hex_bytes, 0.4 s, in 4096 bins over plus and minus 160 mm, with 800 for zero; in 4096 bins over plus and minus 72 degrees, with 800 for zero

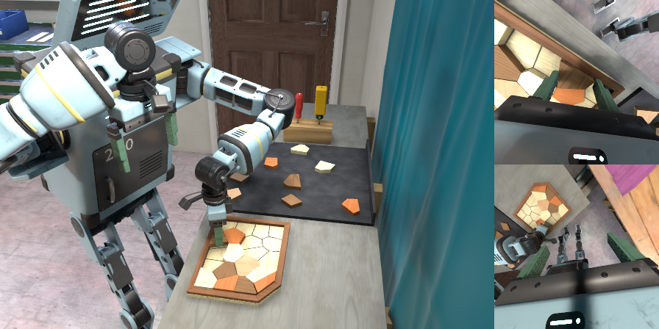R -202 430 702, 0 100 0, -63 0 -78, 110. L -106 835 907, 0 100 -1, -16 1 99, 66. Base. Camera 877, -1 55 83, 100 3 0

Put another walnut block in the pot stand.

80080080080080080000081380B843800800800727800800800
